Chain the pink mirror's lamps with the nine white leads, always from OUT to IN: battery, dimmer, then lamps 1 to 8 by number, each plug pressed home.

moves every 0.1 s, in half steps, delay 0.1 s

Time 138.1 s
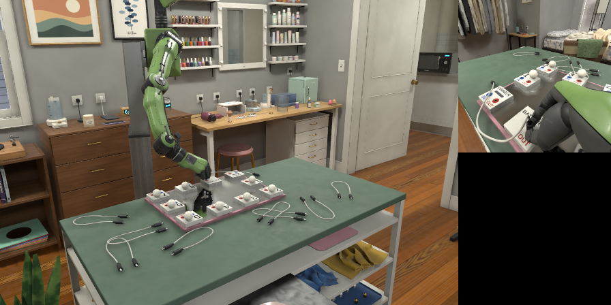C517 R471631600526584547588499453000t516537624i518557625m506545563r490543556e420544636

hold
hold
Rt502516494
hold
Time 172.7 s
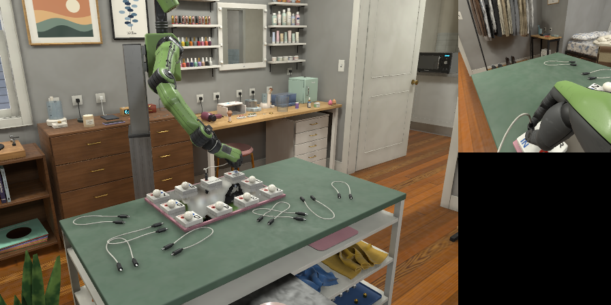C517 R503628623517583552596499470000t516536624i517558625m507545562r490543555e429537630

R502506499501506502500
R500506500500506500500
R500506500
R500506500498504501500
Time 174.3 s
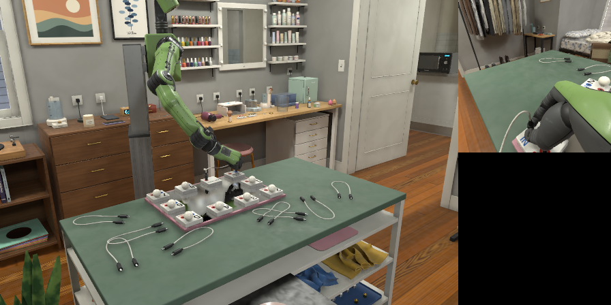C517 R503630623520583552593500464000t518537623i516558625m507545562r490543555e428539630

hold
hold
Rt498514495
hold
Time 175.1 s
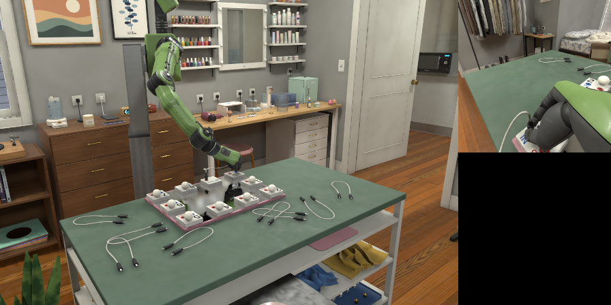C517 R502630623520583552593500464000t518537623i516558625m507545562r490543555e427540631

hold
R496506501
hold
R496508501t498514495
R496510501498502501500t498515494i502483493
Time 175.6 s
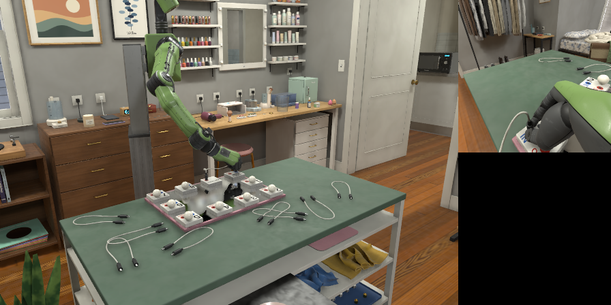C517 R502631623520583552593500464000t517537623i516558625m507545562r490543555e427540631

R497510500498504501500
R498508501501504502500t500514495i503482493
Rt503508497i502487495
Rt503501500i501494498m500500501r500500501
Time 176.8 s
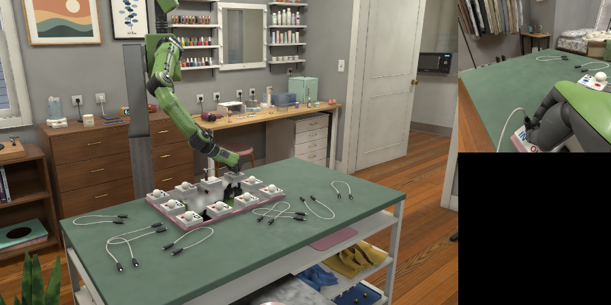C517 R502632623521583551592500462003t516534624i516561625m507544569r490540564e426541631

Rt499493500i499505500
Rm500500502
hold
Rt499500500i500501500
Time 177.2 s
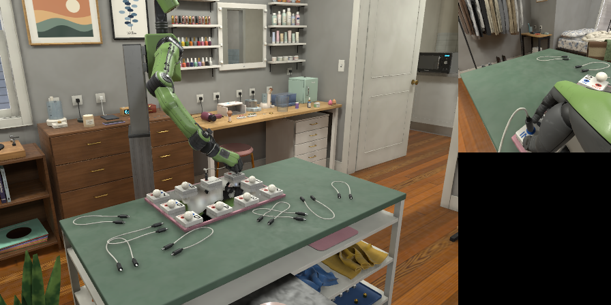C517 R502632623521583551592500462014t516526624i515567625m506544574r490540566e426541631

Rt500507499i501495499m500500499r500500499
Rt500512498i501490498m500500497r500500497
Rt500514497i501488497
R501498502500498500500t500507498i501494498m500500497r500500497
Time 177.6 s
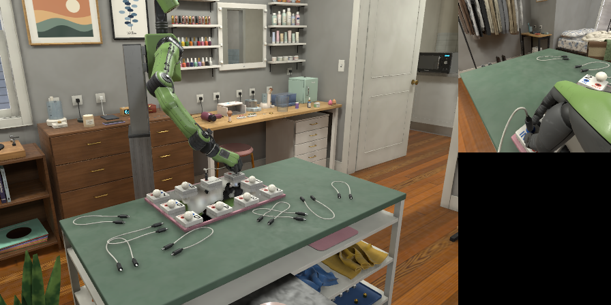C517 R502632623521583551592500462003t516534623i516560624m506543573r490540564e426541631

R502484506500490500500t500507498i501492498m500500497r500500497
R505472509500482500500t501502499i501496499m500500497
R505476509500486500500t500499501i500499500m500500497r500500497
Rt500498501m500500497
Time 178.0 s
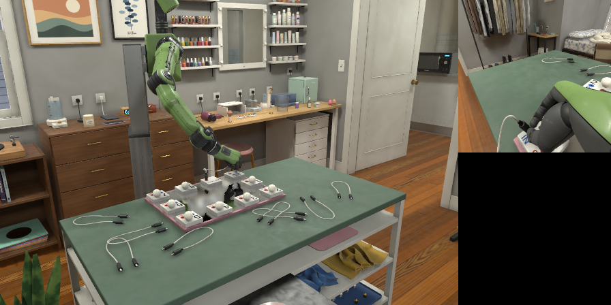C517 R503629624517583552595500469000t516540621i517555623m506543569r490540560e428539630

Rt500500501i500500501m500500497r500501498
Rt500497502i499504502m500500507r500500507
Rt499499502i499502502
R500500500t499501502i499500502
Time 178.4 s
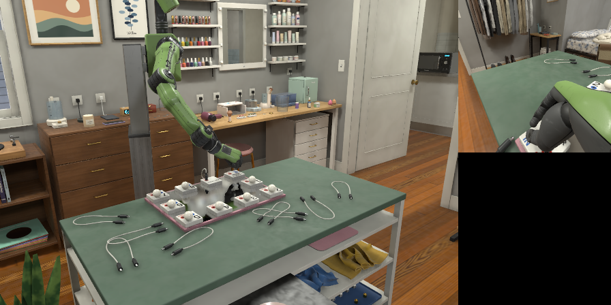C517 R503629624516583553595500470000t515536623i516559625m507543571r490540562e428537630

Rt500503501i500497501
Rt500505500i501494500
Rt500506500i501493500
Rt500504499i500496499
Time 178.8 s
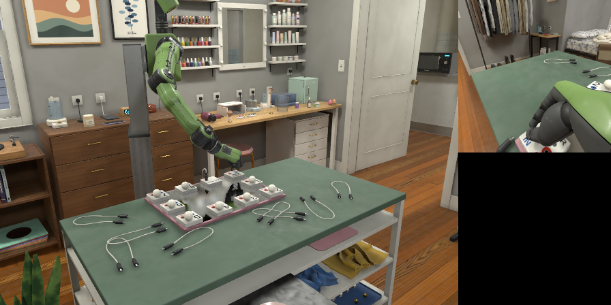C517 R503629624517583553595500470000t515540625i516555626m506543574r490540566e428538630

Rt501510497i502491497m500500498r500500499
Ri502490497m500500497r500500497
Rt501505499i501495499m500500497
R500500500m500500497r500500497
Ri500495498m500500497r500500497
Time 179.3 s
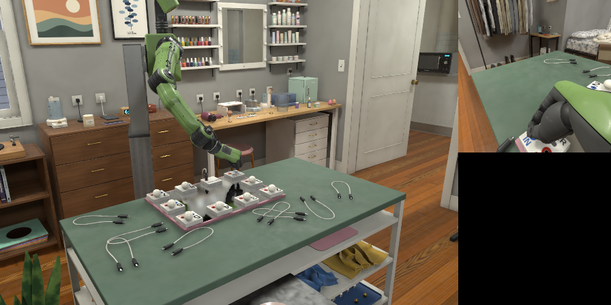C517 R503629624517583553595500470000t515542625i517553626m507544571r490540563e428538630

R500502500500502500500m500500497r500501498
hold
R500504500500502500500t500505498
R500502500
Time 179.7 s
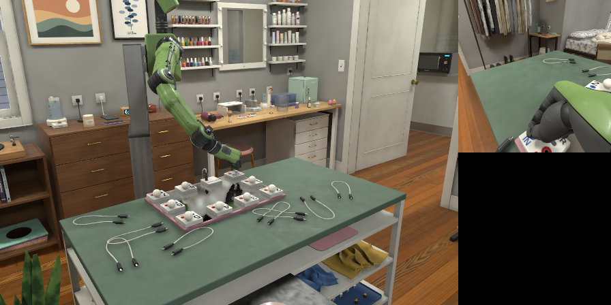C517 R503629624517583553595500469000t515542625i516553626m507544568r490541561e428538630

Ri501496499
hold
Rt501504498
R501494502500498500500
R507464499507488502500t500499499i500500499m500500502r500500501
R516430500512476505500t500491500i499508500m500500504r500499503
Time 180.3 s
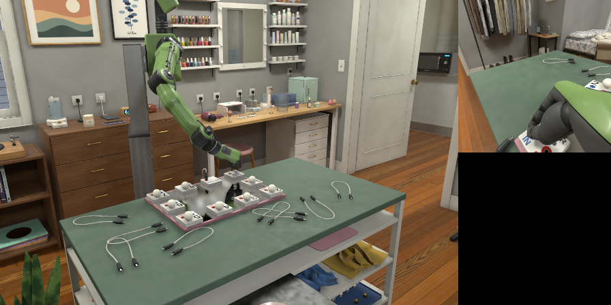C517 R503629624517583553595500469000t515542624i517553626m507544568r490541561e428538630

R528408500512468505500t500486500i498514500m500500506r500499505
R538408505508466501500t500487500
R536430512498466491500
R525460521492468484500t500497500
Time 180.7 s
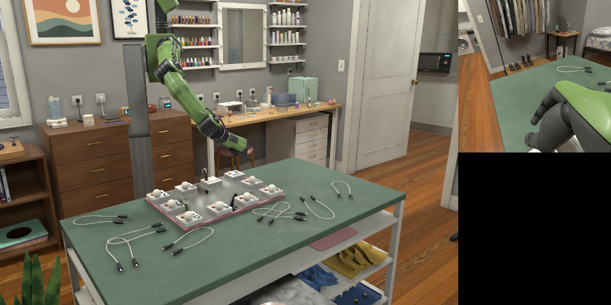C517 R508613624504580560599504488009t515530624i515565626m507544574r490540565e438527627

R520476525486468477500
R523480525485470476500t500500501
R526480525485472476500
R526480525485472476500t500501500
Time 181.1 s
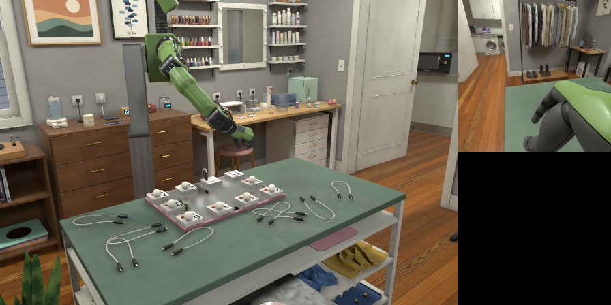C517 R513606628502584554599490511014t515526624i515567626m507544574r490540566e442524627

R526480525484472474500
R523484525485474473500
R519488526485476473500
R518492524485476473500
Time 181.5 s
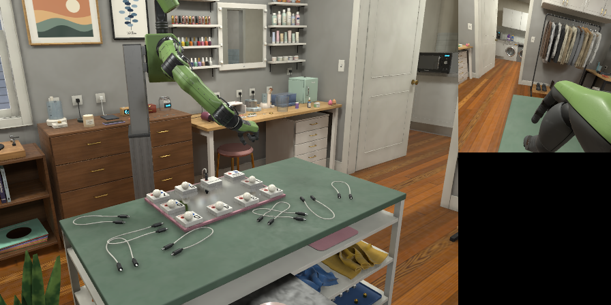C517 R518603633508589545592476532013t515527624i515567626m507544574r490540566e444523627

R516494526483476473500
R516496526483476473500
R516498526483478470500
R515500527483480470500
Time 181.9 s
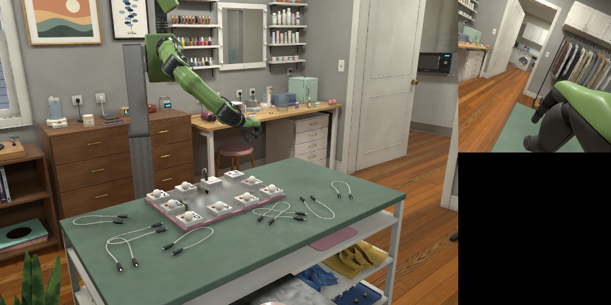C517 R522602637518591536579464550013t515528624i515567626m507544574r490540566e444524628

R515500527483480470500
R517500527481482471500
R517502527480484470500
R517500527482484468500
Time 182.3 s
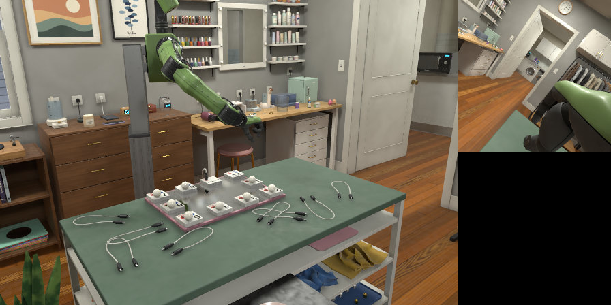C517 R526602642533590528562457565013t515527624i515567626m507544574r490540566e443526628

R519500529482484468500
R519500529479486468500
R519502529479488468500
R519502529479488468500
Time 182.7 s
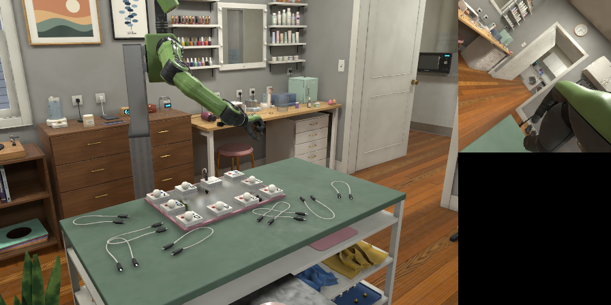C517 R531602648550584520544455578013t515528624i515567626m507544574r490540566e442529628

R517502530479490468500
R517502530478490467500
R517504530476492468500
R519502529476494468500
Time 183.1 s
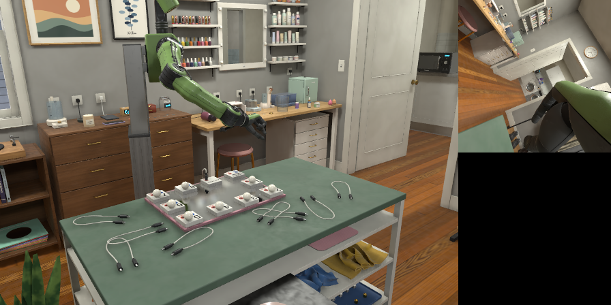C517 R535602653567574512528460587013t515528624i515567626m507544574r490540566e440533629

R517502530477496469500
R517504530474498469500
R516504528473498470500
R516504528473500470500
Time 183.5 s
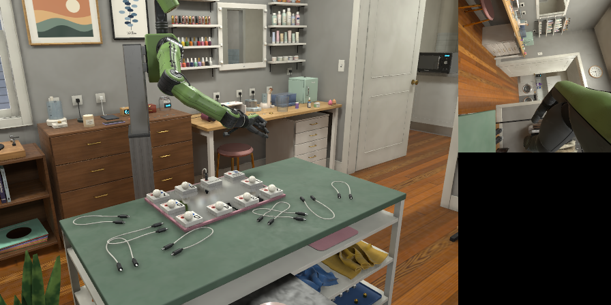C517 R540602659581558503518471594013t515527624i515567626m507544574r490540566e437540631

R514504530471502472500
R514504530471504472500
R514502530471504475500
R513502528474504478500
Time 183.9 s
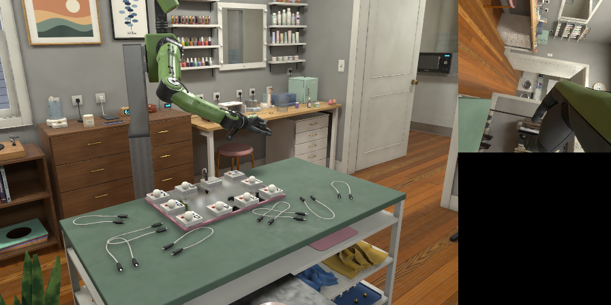C517 R543602664591540492515488598013t515527624i515567626m507544574r490540566e434548635

R507502518481502487500
R504500507
hold
hold
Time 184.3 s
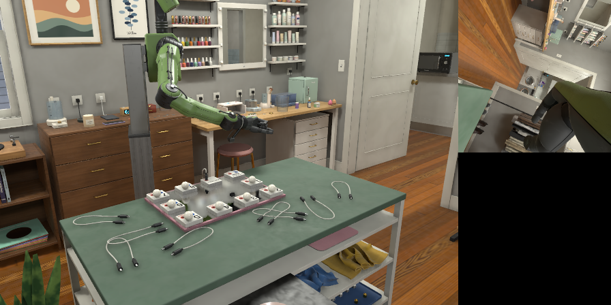C517 R545602668595529485516500599013t515527624i515567626m507544574r490540566e433553638

R500500500
hold
R500502500
R500502500
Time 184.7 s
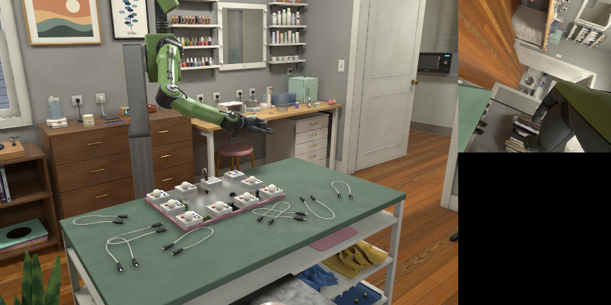C517 R545602668594529485516499599013t515527624i515567626m507544574r490540566e433553638

hold
hold
B498500496
B491500482
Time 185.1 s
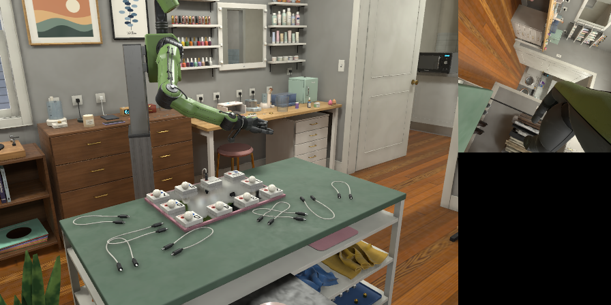C517 R545602668595529485516499599013t515527624i515567626m507544574r490540566e433553638

B482501464
R495500497 B474501450
B473501448
B477501457
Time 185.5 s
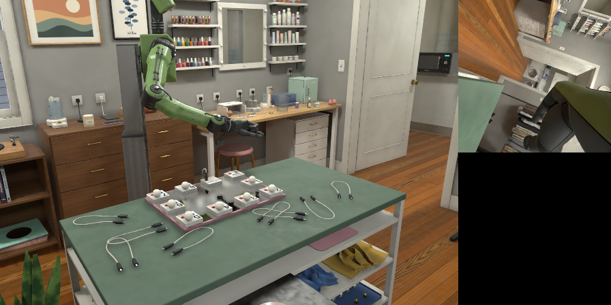C517 R528603651592529475526499597013t515527624i515567626m507544574r490540566e417553634

B487500474
hold
R509502505
hold
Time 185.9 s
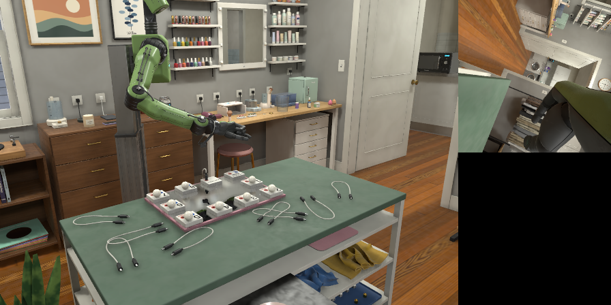C517 R517602642591529470532499595013t515527624i515567626m507544574r490540566e401554631

hold
hold
hold
hold
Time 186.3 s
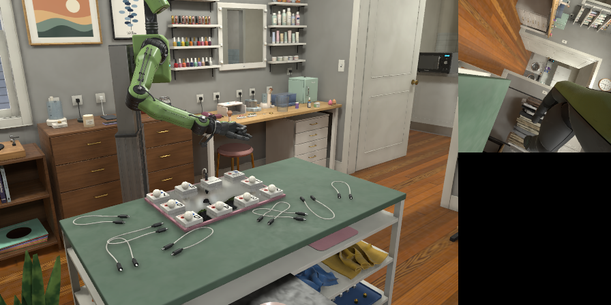C517 R517602642591529470532499595013t515527624i515567626m507544574r490540566e402553631

R500504500501502502500
R485522497505508509500
R469544494510514518500
R462556492512518521500
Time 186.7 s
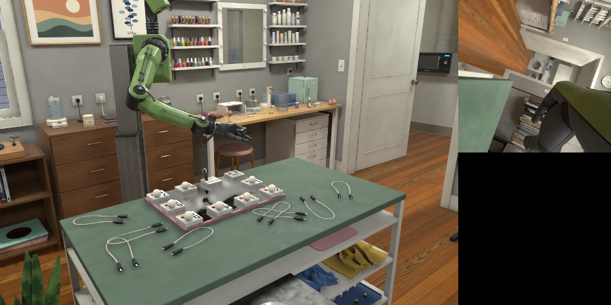C517 R516605642588534467535499594013t515527624i515567626m507544574r490540566e401554632

R464558491512522521500
R465558492514524520500
R465558492514524517500
R466554494514524517500
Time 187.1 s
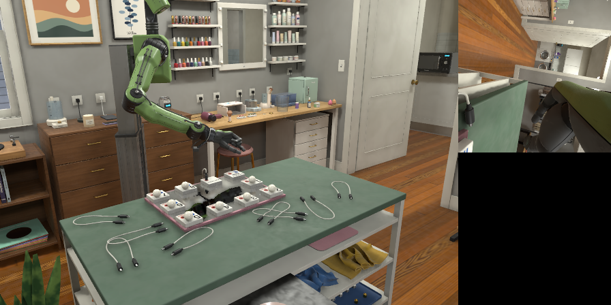C517 R508618640577549459549496587013t515527624i515567626m507544574r490540566e397557634

R471548496514522514500
R477538498510518510500
R486526499506512508500
R493512501504506505500
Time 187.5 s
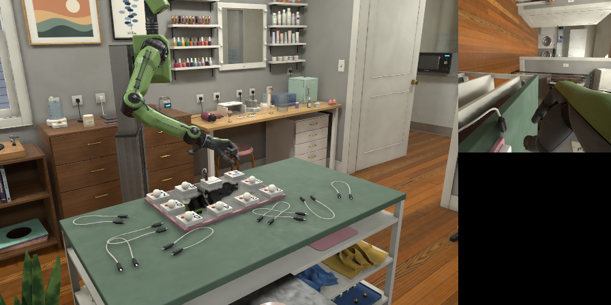C517 R502628639566559453562493579013t515527624i515567626m507544574r490540566e394562638

hold
R498500501500500500500
R500498500
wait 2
R497534500499504496500t500501500i500498500
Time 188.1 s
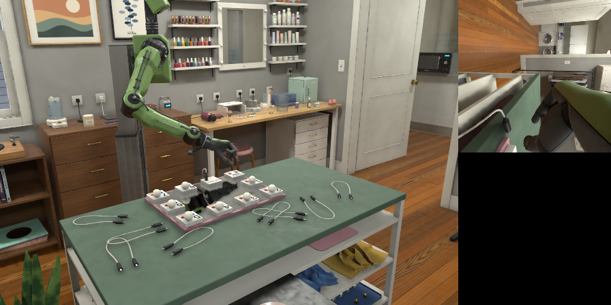C517 R501629639564561453563493577013t515527624i515567626m507544574r490540566e393562639

R494564499499508493500t501505499i501494499m500500499r500500499
R496566501499508493500t500503500i500497500m499500500r500500501
R500542503t500502500i500497500r500500501
R501522502499502498500t501506499i501494498m500500498r500500498
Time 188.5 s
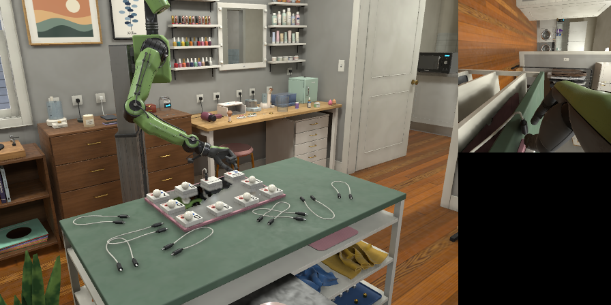C517 R501638639565558450566491575007t515531624i516563625m506544574r490540566e394571647

Rt501500500i500498500m501500500r500500499
Rt503504499i500496499m500500499r500500499
Rt503508498i501492498m500500497r500500497
Rt504511497i502489496
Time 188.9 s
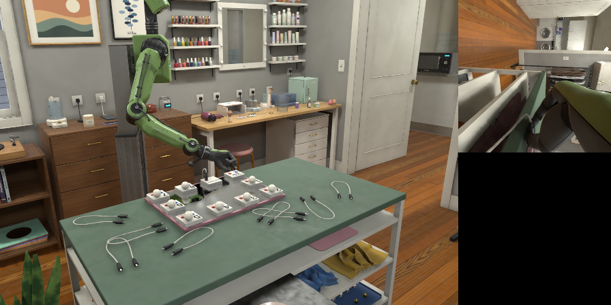C517 R501640639565557449566491574004t512533623i516560625m507544573r490540565e394573650

Rm500500497r500500497
Ri502490496m500500497r500500497
Ri502490497m500500497
Rm500500497r500501497
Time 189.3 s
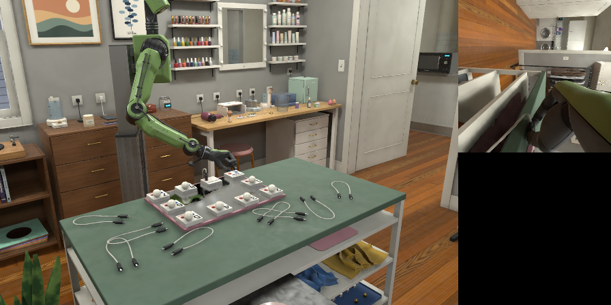C517 R501640639565557449566491575000t513536623i516558624m506544569r490540561e394573650

Rm500500497r500501497
hold
Rt502508498i501490497m500500497r500501498
hold
hold
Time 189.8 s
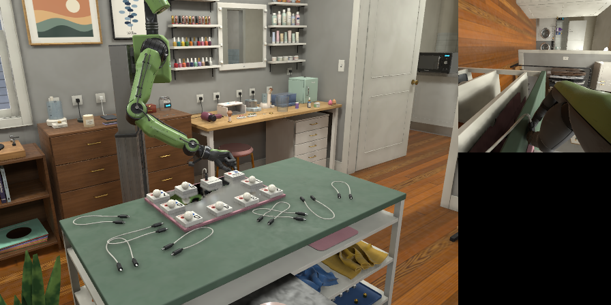C517 R501640639565557449566491575000t513536623i516557625m507544565r490542557e394573650

R497498497i502490496m500501499r500501499
R497490497
R499478498500498503500t503510497i502489496
R500468500500496503500t501507498i500494498
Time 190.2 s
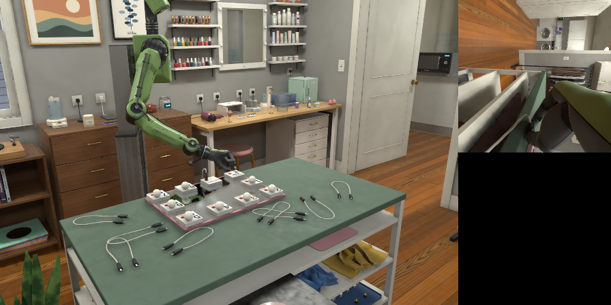C517 R501640639565557450566491575001t514535623i516557624m507545563r490543556e394572649

R498468501501496502500t501504499i500498499r500500501
R498476501501496502500m500500502r500499502
R500484500501498502500t500504499i500496499m500499502
Ri501496499m500499502r500499502
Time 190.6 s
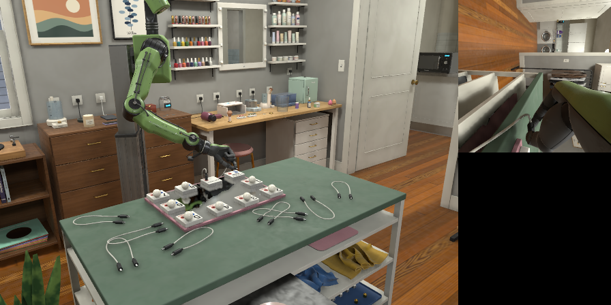C517 R501634639565559452564492576002t514535623i516558625m507545563r490543556e393567644

hold
hold
hold
hold
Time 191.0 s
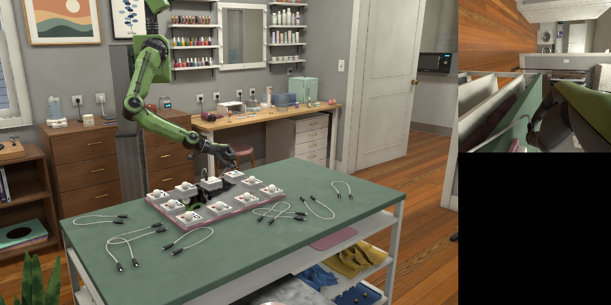C517 R501633639565559452564492576001t514535623i516558625m507544565r490542558e393567643

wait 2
R502486499512508505500
R505472496525518511500
R505464493529522513500i500495499m500500501
R502466493529524513500i500496499
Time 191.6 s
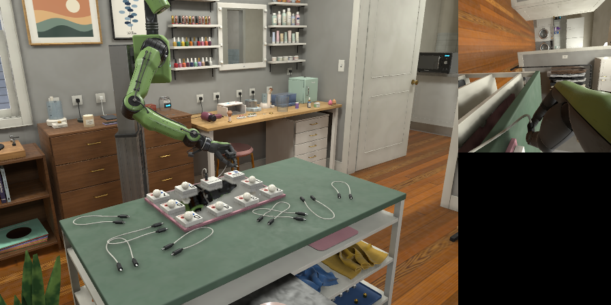C517 R501631638560565454569488572001t514535623i516558625m507544565r490542558e394564640

R502466493527526511500
R503466495525528511500
R503466495525528511500t500504499
R503466495525530508500
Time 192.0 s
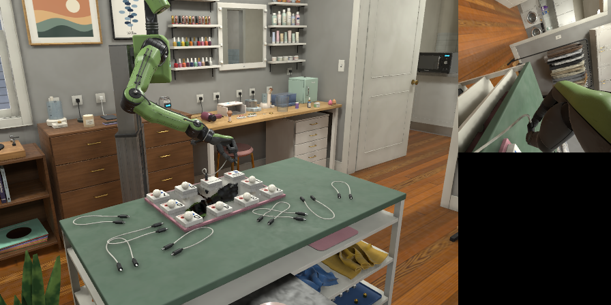C517 R501624637546579458581482555001t514535623i516557625m507544566r490542558e396556633

R505466493524530506500
R502466493522532505500
R502468493524532504500
R503470495523532502500
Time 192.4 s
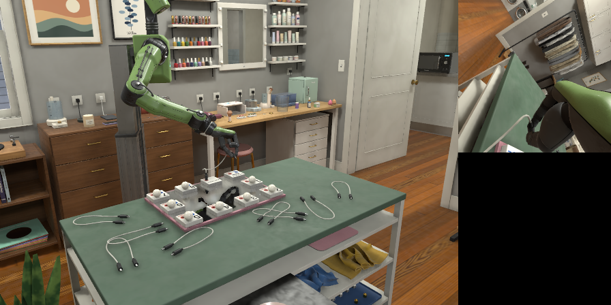C517 R501618636533587464592479533001t514534624i516557625m507544566r490542558e400547628

R505470493521534501500
R505472493522534498500
R506474492523532496500
R505478491522532495500
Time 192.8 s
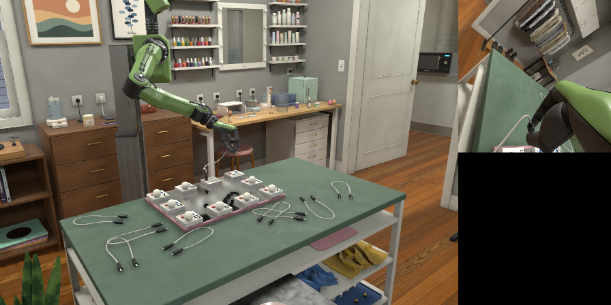C517 R502612635525593472597476507001t513534624i516557625m507544566r490542558e403540624

R504486486521532493500
R502492483521532493500
R502496480522532492500
R501500479522532492500
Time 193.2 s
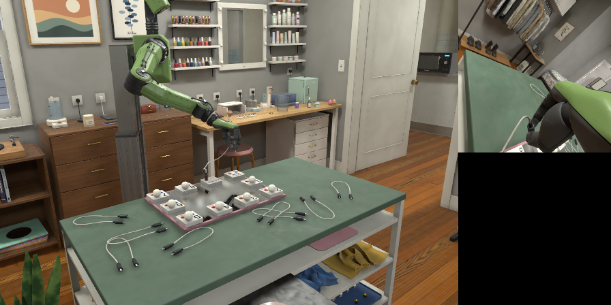C517 R503609632523595481594473481001t513534624i516557625m507544566r490542558e406536623

R502504480524532491500
R499506483524530491500
R499508486524528491500
R499510486524528491500
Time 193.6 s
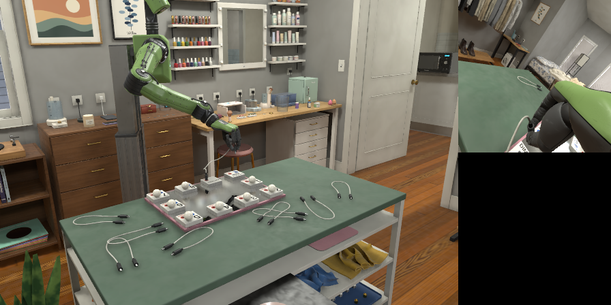C517 R503609629526596492586473456001t513534624i516557625m507544566r490542558e405537623

R498510488525528490500
R500512490527528488500
R498514491527528488500
R498514491527528488500
